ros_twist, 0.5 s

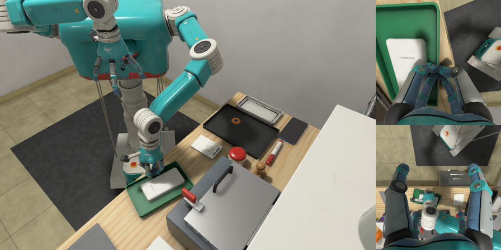R 415 59 300, 0 0 -100, 0 100 0, 126, tips 0 -73 123, 72 0 123, 0 72 123, -72 0 123. L 591 139 16, 18 -4 -98, -29 -96 -1, 0, tips 0 6 122, 8 0 122, 0 -8 122, -7 0 123. Camera 1049 228 715, -70 5 -71, 7 100 0

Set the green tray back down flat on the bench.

right_twist: {linear: {x: 0.000, y: 0.000, z: 0.000}, angular: {x: 0.00, y: 0.00, z: 0.00}}
right_gripper: {position: 0.126}
right_thumb: {thumb_x: 0.000, thumb_y: 0.000, thumb_z: 0.000}
right_index: {index_x: 0.000, index_y: 0.000, index_z: 0.000}
right_middle: {middle_x: 0.000, middle_y: 0.000, middle_z: 0.000}
right_ring: {ring_x: 0.000, ring_y: 0.000, ring_z: 0.000}
left_twist: {linear: {x: 0.000, y: 0.000, z: 0.000}, angular: {x: -0.01, y: 0.01, z: 0.00}}
left_gripper: {position: 0.007}
left_thumb: {thumb_x: 0.006, thumb_y: 0.051, thumb_z: 0.033}
left_index: {index_x: 0.066, index_y: 0.000, index_z: 0.048}
left_middle: {middle_x: 0.012, middle_y: -0.078, middle_z: 0.067}
left_ring: {ring_x: -0.073, ring_y: 0.000, ring_z: 0.059}
